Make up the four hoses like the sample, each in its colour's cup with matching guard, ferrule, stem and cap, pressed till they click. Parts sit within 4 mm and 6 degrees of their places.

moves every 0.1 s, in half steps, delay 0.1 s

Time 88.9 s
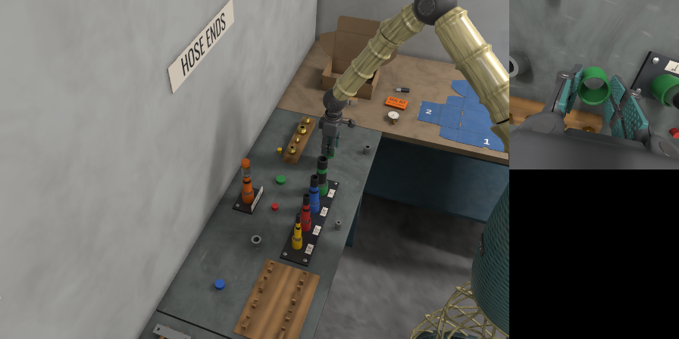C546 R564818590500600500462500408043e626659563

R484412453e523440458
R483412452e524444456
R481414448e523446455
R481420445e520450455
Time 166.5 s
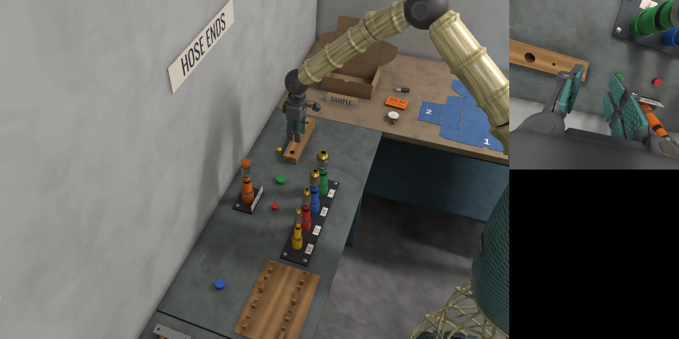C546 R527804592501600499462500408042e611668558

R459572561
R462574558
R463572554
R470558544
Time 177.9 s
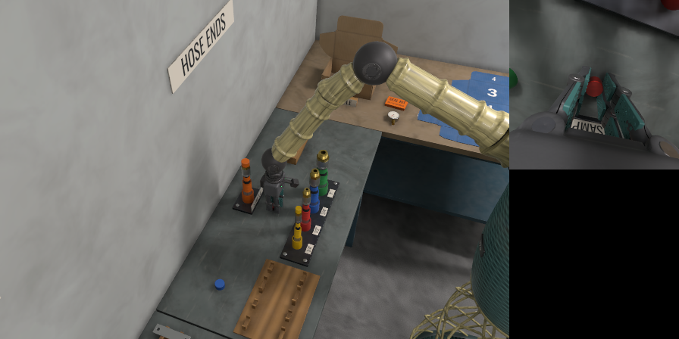C546 R509840535500600500462500407022e578685526

R501452496
R506424492e528444497
R514408486e537430494
R517400483e542424489
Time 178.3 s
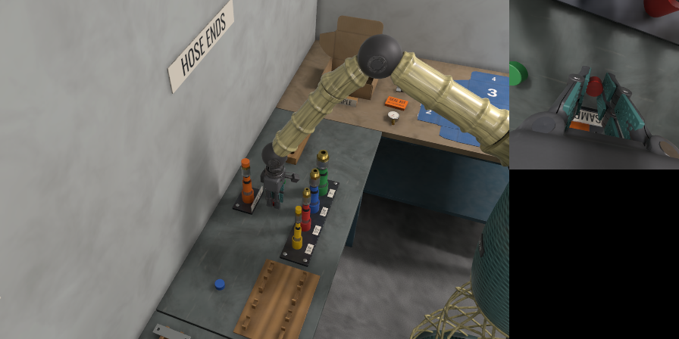C546 R510828534499600500462500407022e584673525

R520400480e544424484
R523402477500500497500e547426484
R524404476
R527404473
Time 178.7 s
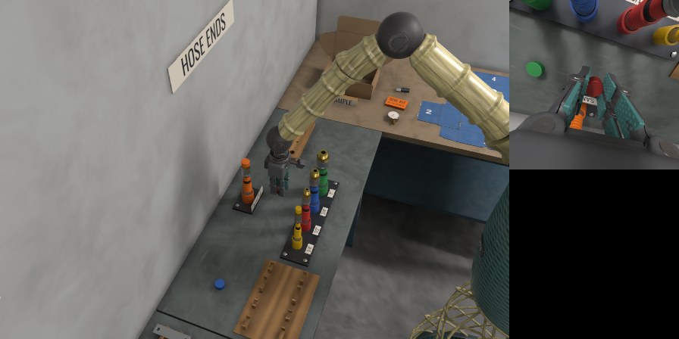C546 R514807529500600500462500408022e594657521

R531406469
R537412463
R542418457
R549430450
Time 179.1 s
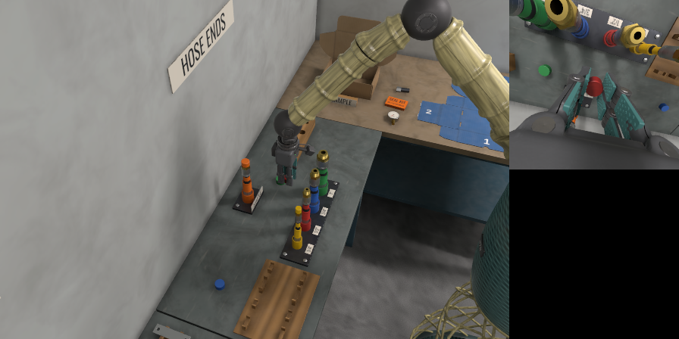C546 R522787522500600500462500408022e606642515

R555444448
R549468453
R537486463
R518498482
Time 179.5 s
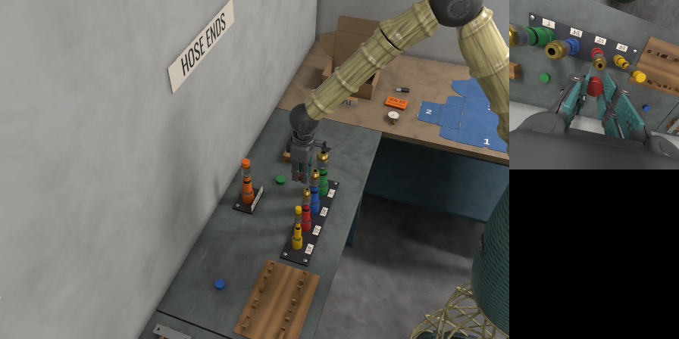C546 R533777512500600500462500408022e615632508

hold
hold
hold
R504520499e490508507
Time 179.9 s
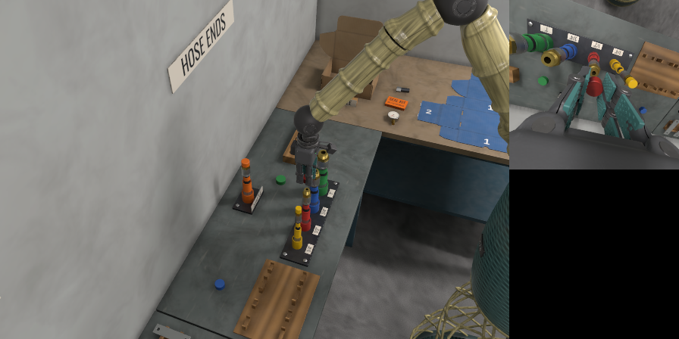C546 R534777511500600500462500408022e616632508

R507542499e479516507
R504548499e475520506
R500542500
R501532499
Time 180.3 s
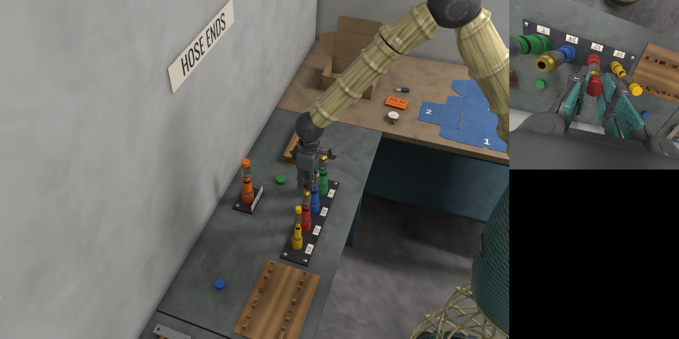C546 R535785511501600500462500408022e611636510

R503526500
R500522500
R500522500
R500522500
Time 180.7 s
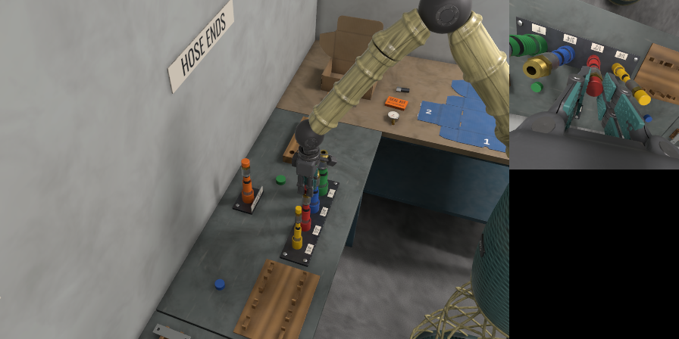C546 R535791511500600500462500408022e607639510

R501520499
R501522499
hold
hold
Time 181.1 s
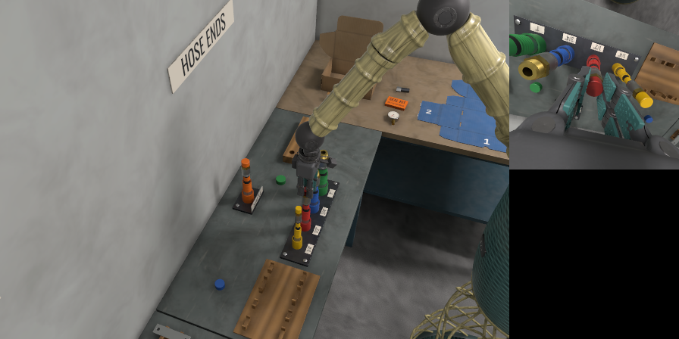C546 R535791510500600500462500408022e607639510

R501512501
R501504501
R500502500
R501502499500500500529
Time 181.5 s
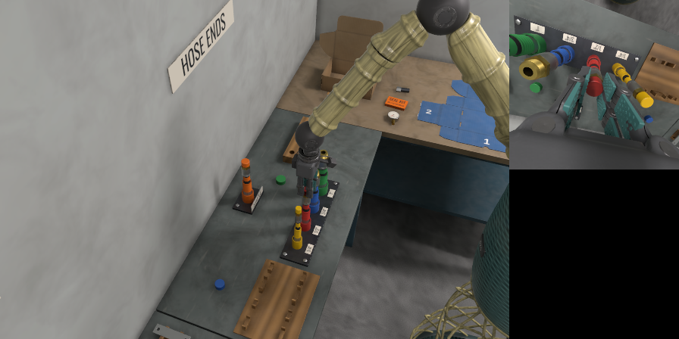C546 R535791511500600500462500408022e607639510

R501500499
hold
hold
R500496500
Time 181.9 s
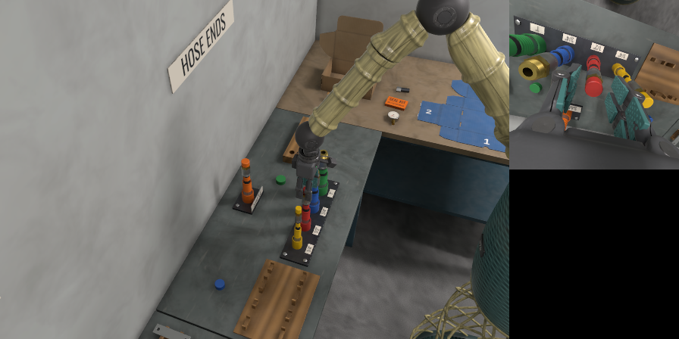C546 R535792511500600500462500408052e607639510

R499474499
R493452493500498500503
R466448472500488500500
R438460449500478500500
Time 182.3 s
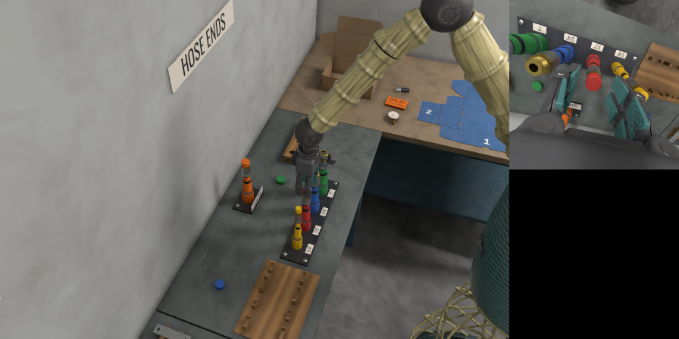C546 R533785510500600500463500407054e610636509

R419476437500474500500
R412486432500472500500
R415486432500472500500
R415488432499472501500
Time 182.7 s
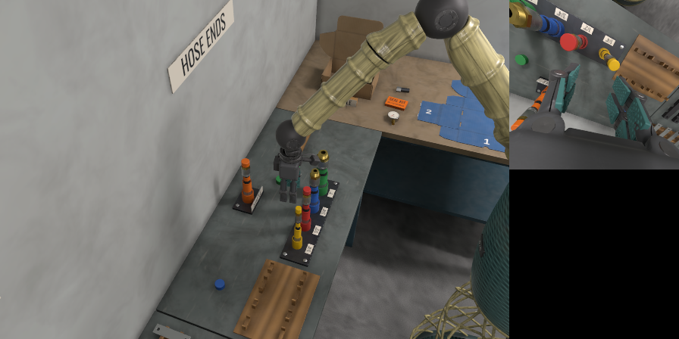C546 R516779496500600500483500402055e602641503

R414494431499474501500
R415506432499474501500e446550480
R421530438499472501500e441562483
R428556445500472503500e436572482
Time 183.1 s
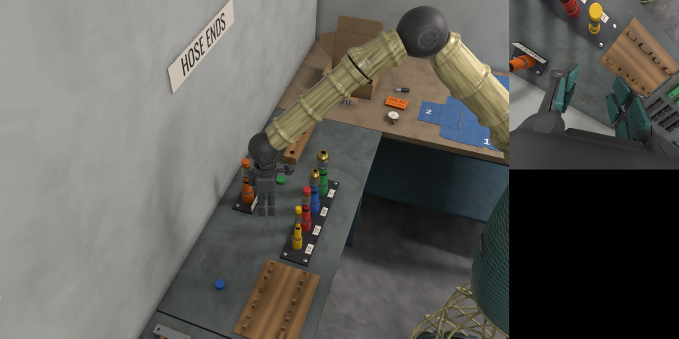C546 R497779481501600500503500400055e590653499

R435572449500474503500
R439580451499474501500
R440582452499472501500
R442584453500472503500
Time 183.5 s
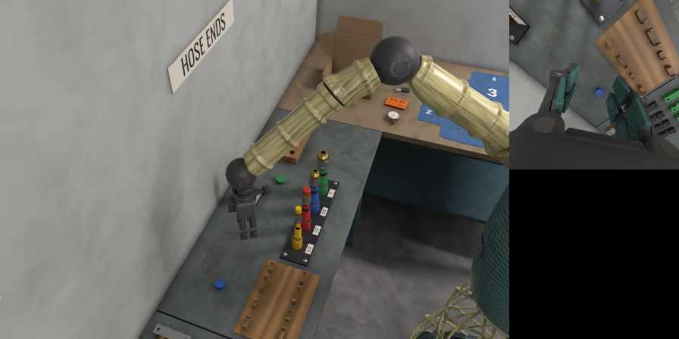C546 R481797469501600500526500404055e576671494

R445584456500474503500
R445586456500474503500
R445586456500472503500
R448582459500474503500
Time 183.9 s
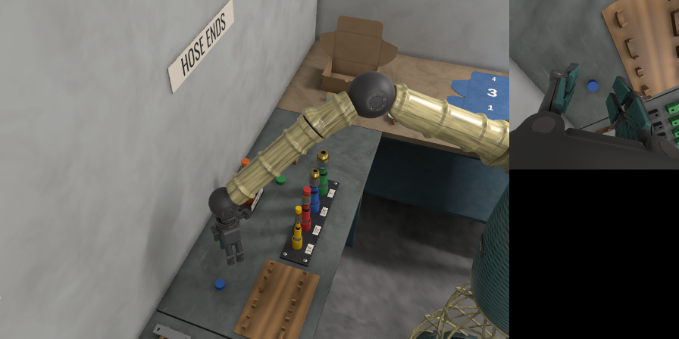C546 R470813460501600500543500410055e565692488

R456568468500482503500
R469548477499490501500
R484524487
hold
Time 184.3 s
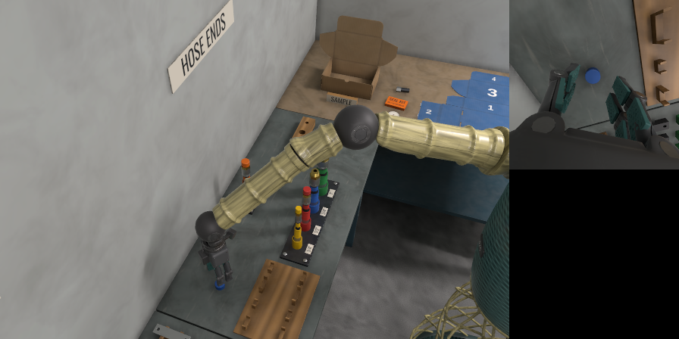C546 R462825454501600500554499416055e560708483

hold
R501500501501500501500
R501504501
R499520501
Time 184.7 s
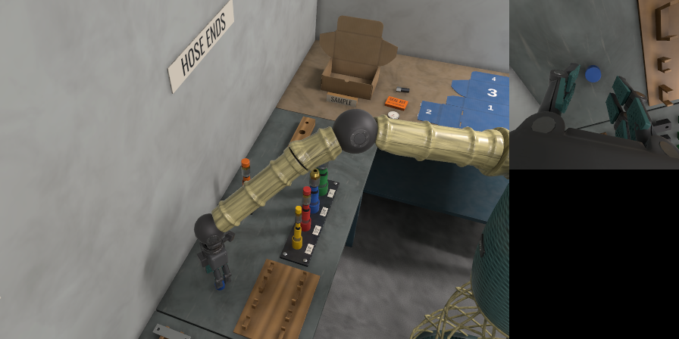C546 R462826453500600500554500416055e561707483

R499538501
R499550501
R499548501
R501542501
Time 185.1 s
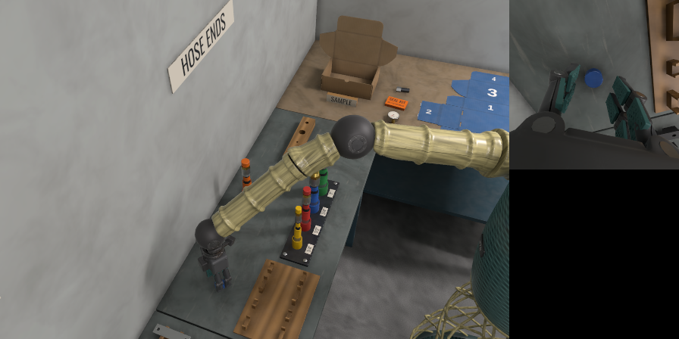C546 R461836454501600500554500416055e559715482

R500530500
R500516500e497516506
R501508499
hold
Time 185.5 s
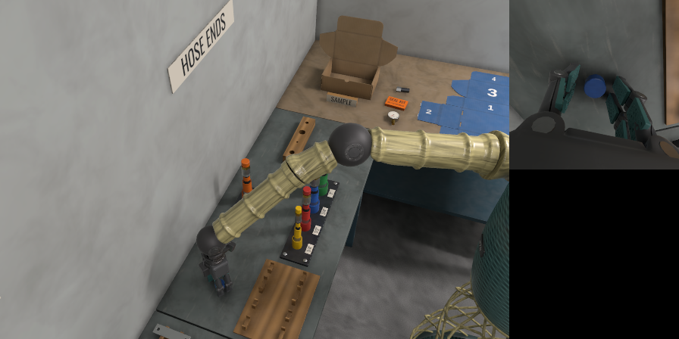C546 R461840454500600500554500416055e558718482

hold
R500500500500500500460
R500500500500500500460
R500500500500500500460
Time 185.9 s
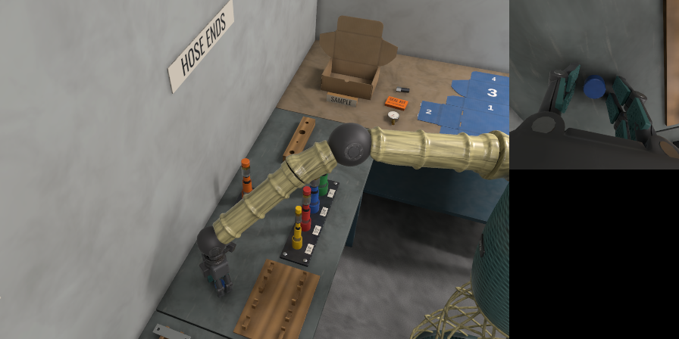C546 R461840454500600500554500416043e558719482

R500498500500500500469
R500496500
R501476501
R508452506
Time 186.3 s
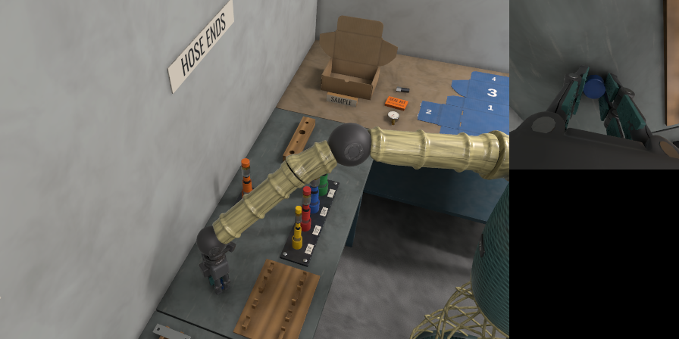C546 R461839454500600500554500416029e559717483

R524432521
R541428538
R551426551
R558430555
